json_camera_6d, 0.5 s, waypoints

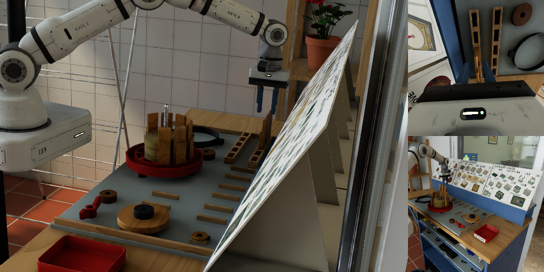R 184 -80 1619, -5 94 33, -96 -14 25, 30. Base. Camera 604, 6 -94 -33
{"arm": {"position": [0.184, -0.080, 1.619], "rotation": [-0.288, 0.305, -0.908, -0.956, -0.145, 0.254], "gripper": 0.030}, "base": [0.000, 0.000, 0.000]}

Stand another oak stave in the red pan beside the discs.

{"arm": {"position": [0.183, -0.036, 1.636], "rotation": [-0.288, 0.306, -0.907, -0.956, -0.143, 0.256], "gripper": 0.030}, "base": [0.000, 0.000, 0.000]}
